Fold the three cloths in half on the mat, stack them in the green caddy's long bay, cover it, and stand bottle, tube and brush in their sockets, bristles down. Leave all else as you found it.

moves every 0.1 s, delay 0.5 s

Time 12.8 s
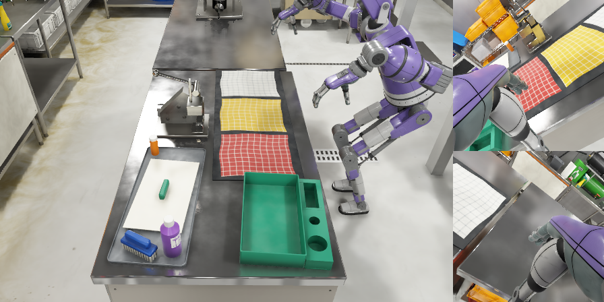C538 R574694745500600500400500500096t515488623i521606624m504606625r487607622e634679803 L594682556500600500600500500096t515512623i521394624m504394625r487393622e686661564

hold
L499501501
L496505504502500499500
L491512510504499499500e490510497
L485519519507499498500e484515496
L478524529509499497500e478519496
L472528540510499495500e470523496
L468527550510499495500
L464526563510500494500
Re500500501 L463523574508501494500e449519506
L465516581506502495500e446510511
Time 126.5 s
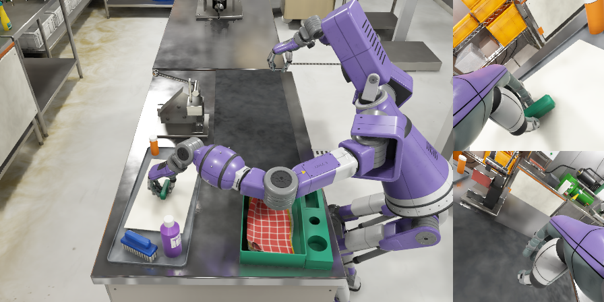C538 R553684623490600502403490521024t515527624i521567625m504567625r487567621e646664648 L447725487500600500598500483016t515471625i521438625m504441626r487443622e536682445

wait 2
L500490500
L501480500
L505467500
L512460500t501473489i500517493r500502499
L525462500
L537469501500501500500
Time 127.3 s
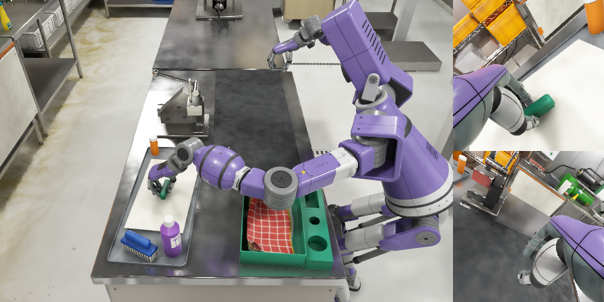C538 R553684623490600502403490521024t515527624i521567625m504567625r487567621e646664648 L447723487500600500598500483012t516468624i520440625m505442625r488444621e536682445

L546477500
L550480499500502500500e521493470
L551484498500503499500e523493470
L551488497500505499500e524494472
L552494496500506499500t500473489i499516494m500507497
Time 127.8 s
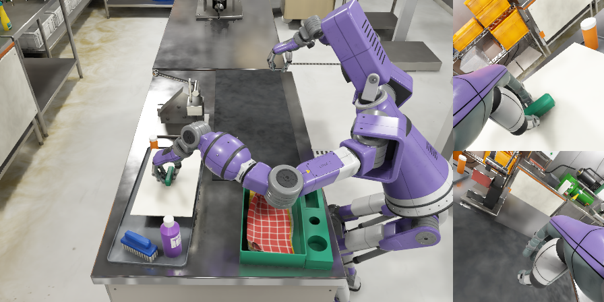C538 R553684623490600502403490521024t515527624i521567625m504567625r487567621e646664648 L456708487500600500598500482012t517468624i521440625m505442625r488444621e539677439

L552496493500507499500
L553500488500509498500
L550500483500510499500
L544500475500511499500
L540499467500512499500
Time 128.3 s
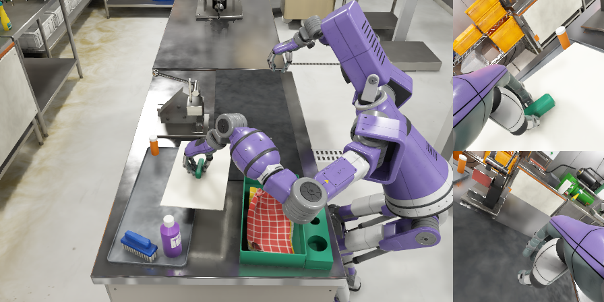C538 R553684623490600502403490521024t515527624i521567625m504567625r487567621e645664648 L482700486499600500597501476012t517468624i521440625m505442625r488443621e551674424

L537500460501513499500
L532500461501513499500
L519500475500508499500
hold
L500499499
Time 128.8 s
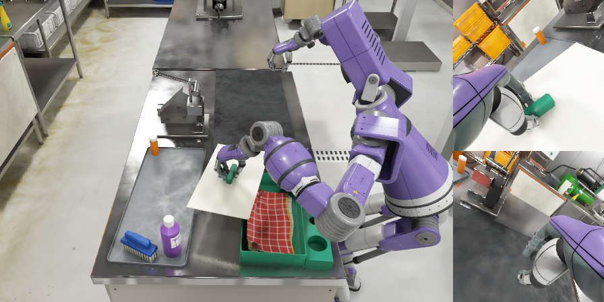C538 R553684623490600502403490521024t515527624i521567625m504567625r487567621e645664648 L509700474499600499590501457012t516468624i522440625m504441625r488443621e574673409

hold
B500500501
B499497509
L500500500 B499492524
Lt499474489i498517493 B500487541
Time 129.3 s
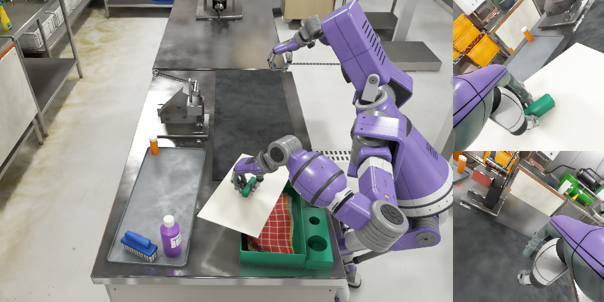C538 R553684623490600502403490521024t515527624i521567625m504567625r487567621e645664648 L516700466500600500586500449012t516468624i522440625m504441625r488443621e589672404

B501482556
B501479565
B500478569
B500478571
B500479567
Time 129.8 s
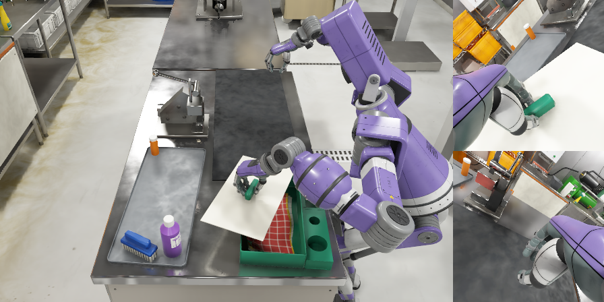C538 R546684619490599501401490513024t515527624i521567625m504567625r487567621e639664650 L522700459500600500590500456012t516468624i520440625m504441625r488443621e598672404

B500481558
B500486543
B500492526
hold
hold
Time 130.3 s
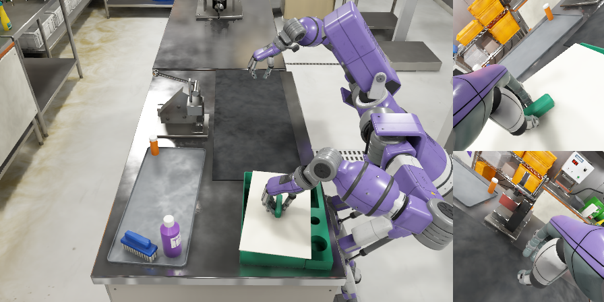C538 R529684605490600499401490491024t515527624i521567625m504567625r487567621e610664656 L541700443500600500597500477012t516468624i520440625m504441625r487443621e630672407

hold
hold
hold
L490503513501501500500
L480506526502502501500
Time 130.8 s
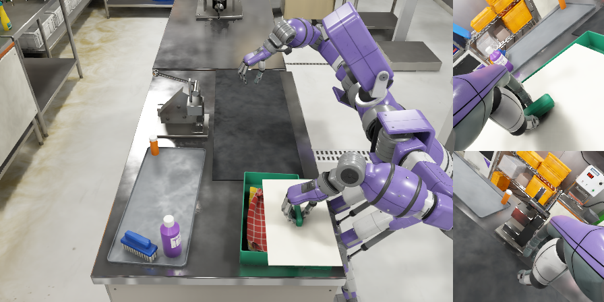C538 R523684598490600498402490482024t515527624i521567625m504567625r487567621e599664657 L549700439500600500599500486012t516468624i520440625m504441625r487443621e641672410

L475508533503502501500
L475508533503502501500
L477509531503502501500
L480511527503501502500
L488514516
L496516506
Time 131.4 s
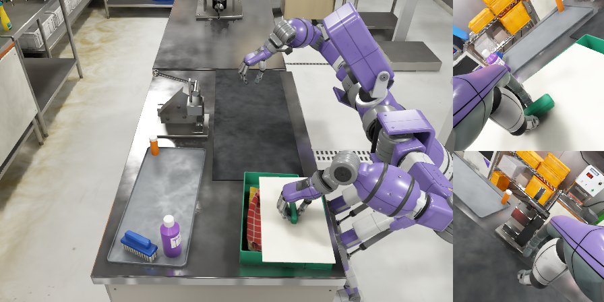C538 R523684598490600498402490483024t515527624i521567625m504567625r487567621e600664657 L544702445499600502599501484012t515468624i520440625m504441625r487443621e632672409

L500514501500501500500
L501510500
L500507500
L500507500
L500504500
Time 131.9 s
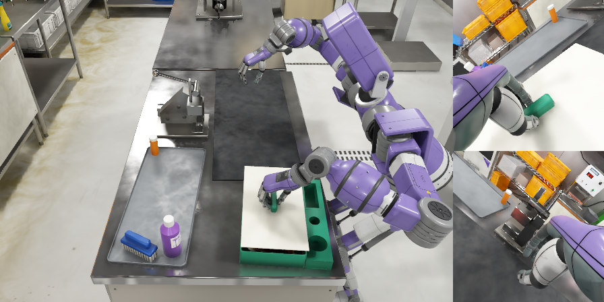C538 R523684598490600498402490483024t515527624i521567625m504567625r487567621e600664657 L534708458498600506598503482012t515468624i520440625m504441625r487443621e620674409

hold
hold
Lt499480493i500513495m500505498r500502500
Lt499493498i500505498m500502499r500501500
Lt500501500i500499500m500499500r500499500
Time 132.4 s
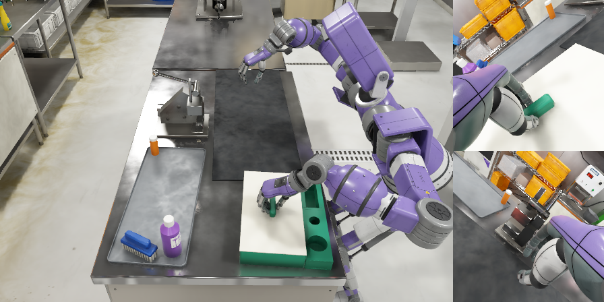C538 R524684598490599498402490482024t515527624i521567625m504567625r487567621e600664657 L534713458497600506598504481012t515468624i520440625m504442625r487443621e621675409

L500501499t500501500i500499500m500499500
L500500499t500501500i500498500m500498500r500498500
L500498500t500502500i500498500m500497500r500497500
L500492500t500505500i500494500m500493500r500492500
L500485500t500510500i500490500m500488500r500487500
L500479500t500514500i501486500m500485500r500484500
L498477499500499500500i501487500m500487500
L486477494499496502500i501492500r500491500
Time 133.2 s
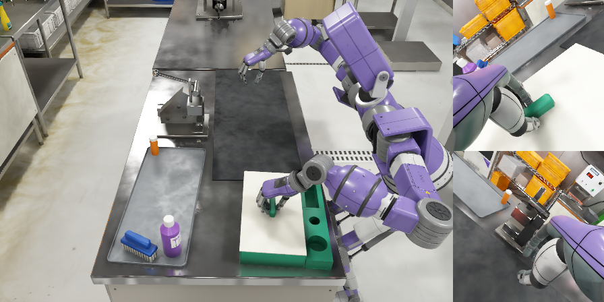C538 R523684598490600498402490483024t515527624i521567625m504567625r487567621e600664657 L534713458498600506598503482018t516471624i520438625m504439625r487441622e621675409

L471479489499493503500
L460484485499490504500
L454487482499489505500e468501506
L453489481498488506500e469499508
L451489481498488506500
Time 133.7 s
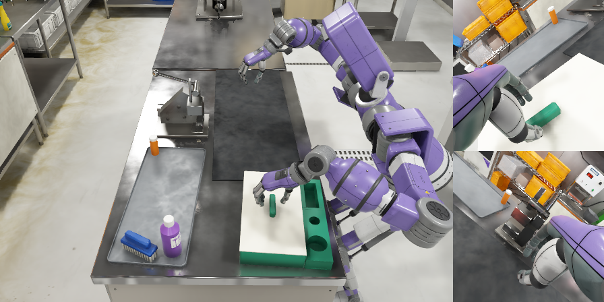C538 R524684598490599498402490483024t515527624i521567625m504567625r487567621e600664657 L532703457496600505599504484050t515486624i521421625m504421625r487422622e618674409

L453489481498488506500
L452489481498488507500
L453489481497488507500
L453489481497488506500
L452489481498488506500e468495519
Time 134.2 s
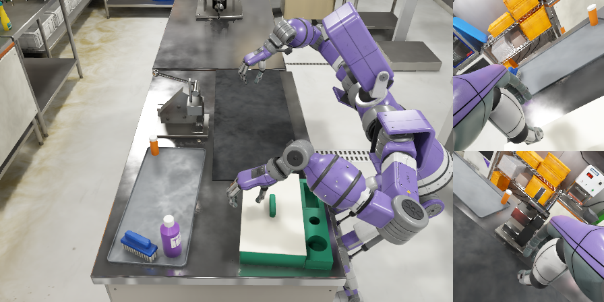C538 R523684598490599498402490483024t515527624i521567625m504567625r487567621e600664657 L509696448488599502599512503052t516486624i521420625m504420625r487419622e602675412

L452489482498489506500
L451489481497488507500
L454490483497489506500
L470493489498493505500
L489497495499497503500
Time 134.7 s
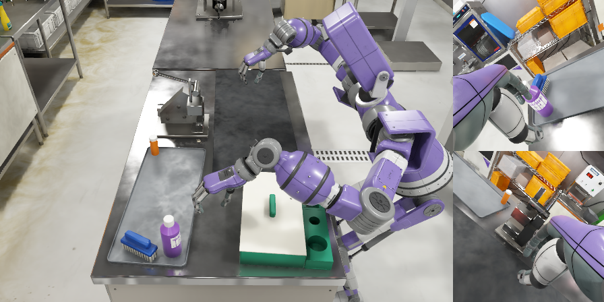C538 R523684598490600498402490483024t515527624i521567625m504567625r487567621e600664657 L484690437479598495595521523052t516486624i521420625m504420625r487419622e584674421

hold
hold
hold
hold
L499500500
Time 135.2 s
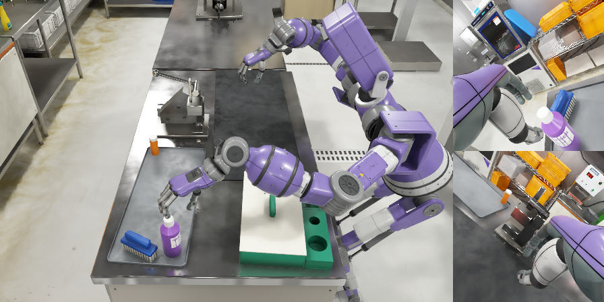C538 R523684598490600498402490483024t515527624i521567625m504567625r487567621e600664657 L467686430473596490589529535052t516486624i521420625m504420625r487419622e572672431

hold
hold
hold
L489510501
L480520502
L481525503
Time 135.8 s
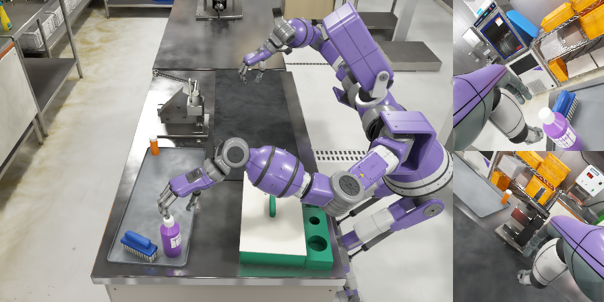C538 R523684598490600498402490483024t515527624i521567625m504567625r487567621e600664657 L467686430472596489589530535052t516486624i521420625m504420625r487419622e572672431

L490521501
L497518500
L500515500
L500510500
hold
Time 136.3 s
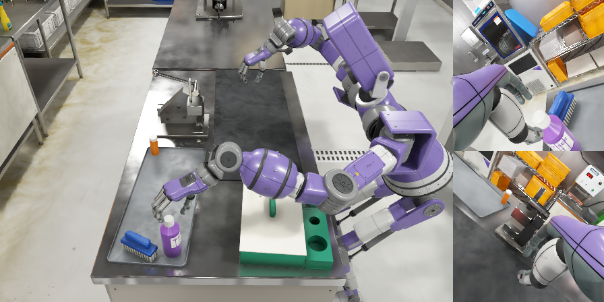C538 R523684598490600498402490483024t515527624i521567625m504567625r487567621e600664657 L461692431473596489589529535052t516486624i521420625m504420625r487419622e568674435

hold
hold
hold
hold
L501500500
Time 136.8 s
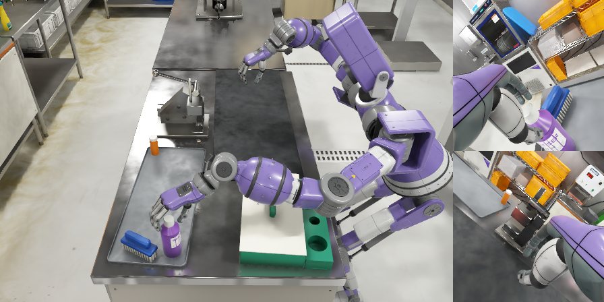C538 R523684598490600498402490483024t515527624i521567625m504567625r487567621e600664657 L460698431472595489589530535052t516486624i521420625m504420625r487419622e568677434

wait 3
Lt499494500i500505500m500505500r500505500
hold
Lt500495500i500505500m500505500r500505500
Lt500496500i500505500m500505500r500505500
Lt500497500i500505500m500505500r500505500
Lt500497500i500505500m500505500r500505500
Lt500497500i500505500m500505500r500505500
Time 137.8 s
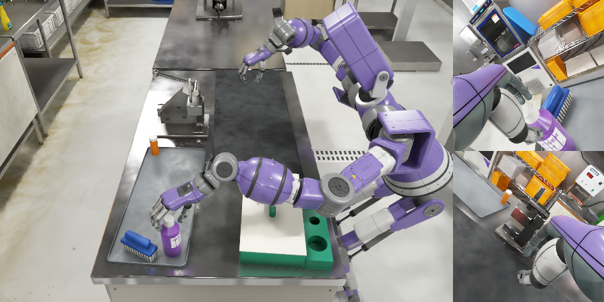C538 R523684598490600498402490483024t515527624i521567625m504567625r487567621e600664657 L460698430472595489589530535044t515482624i521423625m504423625r487423622e568677434

Lt500496500i500505500m500505500r500505500
Lt500496500i500505500m500505500r500505500
Lt500496500i500505500m500505500r500505500
Lt500496500i500503500m500505500r500505500
L500500500t500495499i500503499m500501499r500505500
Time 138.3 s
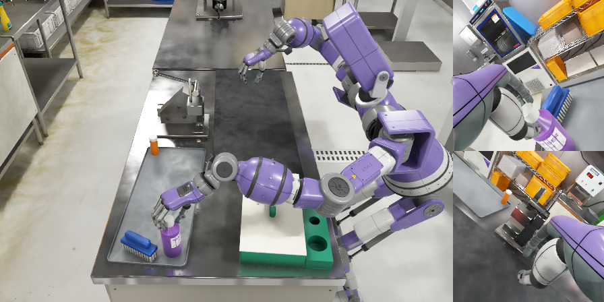C538 R523684598490600498402490483024t515527624i521567625m504567625r487567621e600664657 L460698431472595489589530535031t515478624i521431625m504431625r487431622e568677434

L500500500t501484496i500509497m500503498
Lt502474491i499514495m500506497
Lt503473491i499515495m500508497
Lt503473490i499517494m501510496r500502500
hold
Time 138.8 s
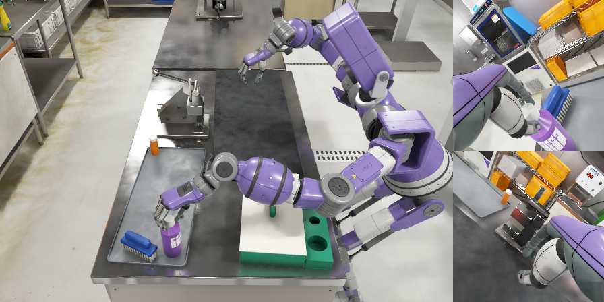C538 R523684598490600498402490483024t515527624i521567625m504567625r487567621e600664657 L460698430472595489589530535024t515475625i521435626m504436626r487438622e568677434

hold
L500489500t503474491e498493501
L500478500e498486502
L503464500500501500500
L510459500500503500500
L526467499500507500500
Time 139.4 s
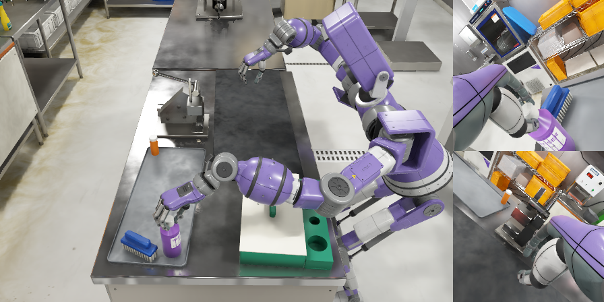C538 R523684598490600498402490483024t515527624i521567625m504567625r487567621e600664657 L460698430473596489589529535021t515471624i521436625m504435625r487442622e568677434

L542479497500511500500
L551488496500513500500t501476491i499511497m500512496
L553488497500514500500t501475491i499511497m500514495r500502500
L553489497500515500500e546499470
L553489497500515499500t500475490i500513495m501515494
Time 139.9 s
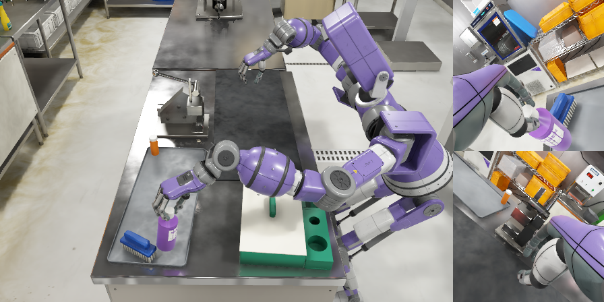C538 R523684598490600498402490483024t515527624i521567625m504567625r487567621e600664657 L463684431472596490590529533017t516470624i521440624m504435625r487442622e570671432

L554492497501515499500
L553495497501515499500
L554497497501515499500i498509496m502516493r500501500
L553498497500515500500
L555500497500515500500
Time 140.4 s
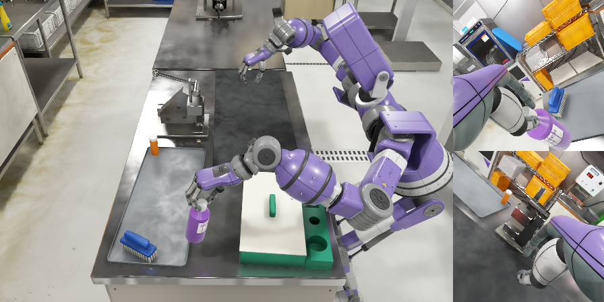C538 R523684598490600498402490482024t515527624i521567625m504567625r487567621e600664657 L489678430470595496595530510015t517468624i521441625m503435626r487444622e594672415

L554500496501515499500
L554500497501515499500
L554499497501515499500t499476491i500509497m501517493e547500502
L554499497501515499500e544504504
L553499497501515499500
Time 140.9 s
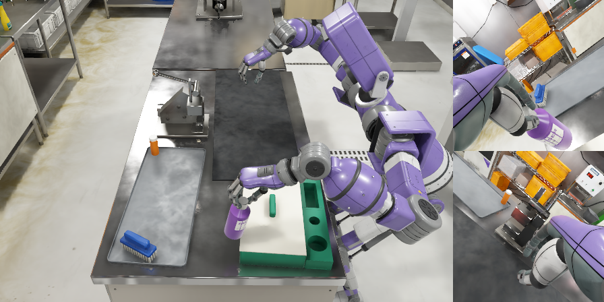C538 R523684598490600498402490482024t515527624i521567625m504567625r487567621e600664657 L516676429470595503594530485014t516468624i521443624m503435626r487444622e620672409

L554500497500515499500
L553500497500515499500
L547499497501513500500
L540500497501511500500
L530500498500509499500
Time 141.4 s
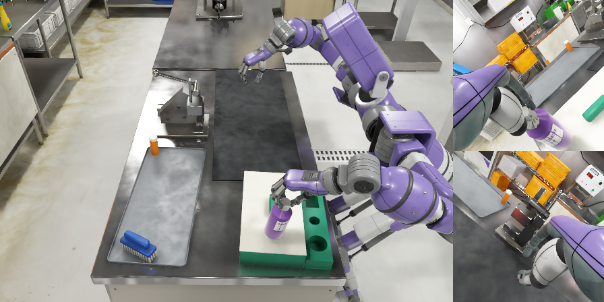C538 R523684598490599498402490483024t515527624i521567625m504567625r487567621e600664657 L544676428472595511588530462014t516468624i521444624m503435626r487444622e643673410

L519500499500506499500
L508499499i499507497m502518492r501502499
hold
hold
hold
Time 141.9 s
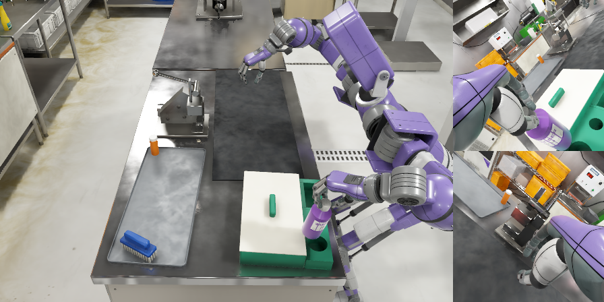C538 R523684598490600498402490483024t515527624i521567625m504567625r487567621e600664657 L568676427475595517577530443014t516468624i521444624m503435626r487444622e658676415

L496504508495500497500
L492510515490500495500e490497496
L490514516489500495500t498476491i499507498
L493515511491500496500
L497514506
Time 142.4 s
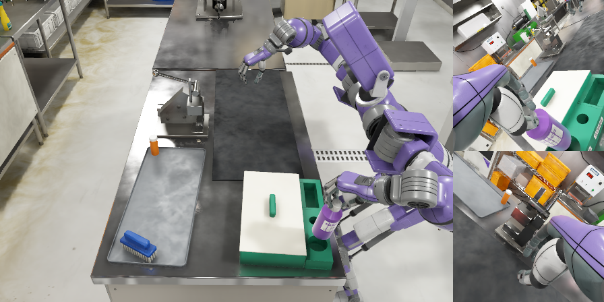C538 R523684598490600498402490483024t515527624i521567625m504567625r487567621e600664657 L571676427477596518575530441014t516468624i521444624m503435626r488444622e658676415

L499512503
L500507500
hold
hold
hold
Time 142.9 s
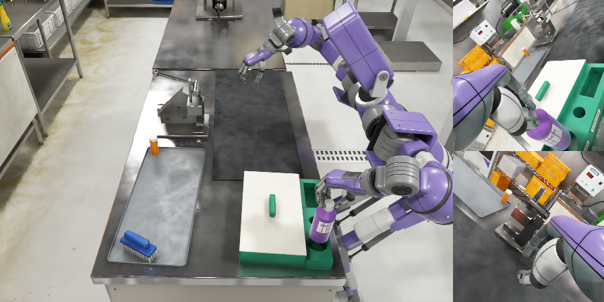C538 R523684598490600498402490483024t515527624i521567625m504567625r487567621e600664657 L568683432484599504576515437014t515468624i521444624m503435626r488444622e655675414

L502503500
L503507499t498476490i499506497m502518491
L502510499
L501509500
L500509500
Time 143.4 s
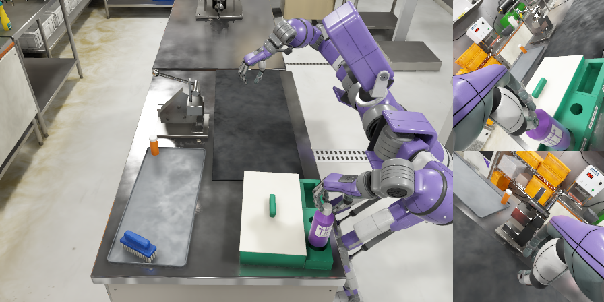C538 R523684598490600498402490482024t515527624i521567625m504567625r487567621e600664657 L568685432484599504576515437014t515468624i521444624m503435626r488444622e656675415

L500508500
L500505500i500505498
hold
hold
L500504500
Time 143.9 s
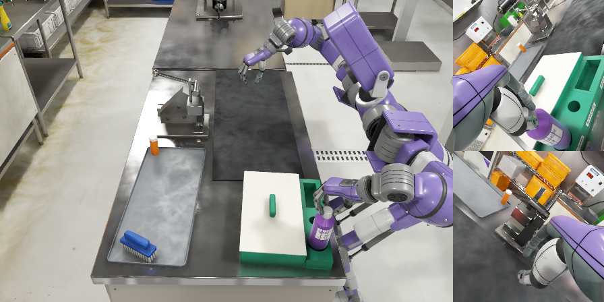C538 R523684598490600498402490483024t515527624i521567625m504567625r487567621e600664657 L568689432484599504576515437014t515469624i521444624m503435626r488444622e659676416

L500509500
L501513500
L501512500
L500510500
L500508500
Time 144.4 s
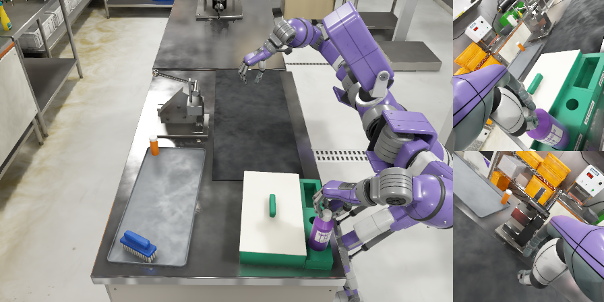C538 R523684598490600498402490483024t515527624i521567625m504567625r487567621e600664657 L568691432484599504576515437014t515468624i521444624m503435626r488444622e660676416

Li499504499m502519491r500502499
hold
hold
L500501500t498482494i500503499m500515494
L500500500t499494498i500501499m499505498r500501500
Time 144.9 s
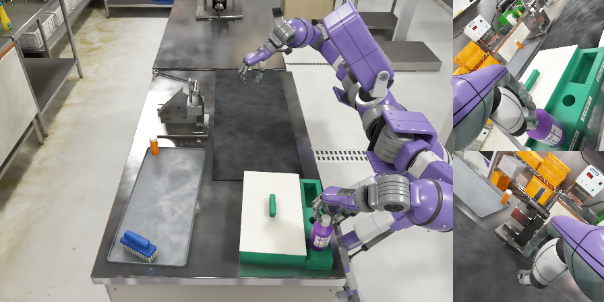C538 R523684598490600498402490483024t515527624i521567625m504567625r487567621e600664657 L568697432484599504576515437014t515468624i521444624m503435626r488444622e662676417

Lt500501500i500499500m499500500r500499500
L500499500t500501500i500498500m500499500r500498500
L500498500t500501500i500498500m501498500r500498500
L500496500t500502499i500497500r500497500
L500489500t500505500i500492501m500495499r500495499
L499480500500499500500t500510500i500484501m499491499r501482499
L493474499500497500500t500514501i500481501m499487499r500479500
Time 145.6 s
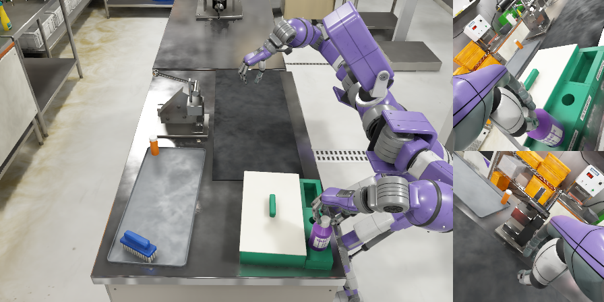C538 R523684598490600498402490483024t515527624i521567625m504567625r487567621e600664657 L568697432484599504576515437017t515470624i521443624m505433626r487443622e662676417

L484474497500494501500t500512501e481496492
L469483495501488501500i500493500m500496500r500493500e475496490
L458493494501484502500e472495490
L452498493501481503500e470493491
L451500492501481503500
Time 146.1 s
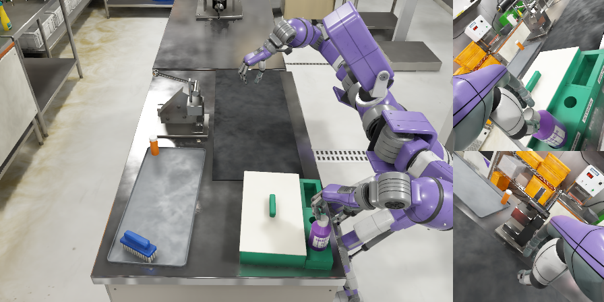C538 R524684598490599498402490483024t515527624i521567625m504567625r487567621e600664657 L568690432484599504578515439041t515480624i521426625m505423626r487425622e659675416

L451500492501480503500
L452501492501481503500
L451501493500481503500
L451501493500481503500
L450501493501480504500
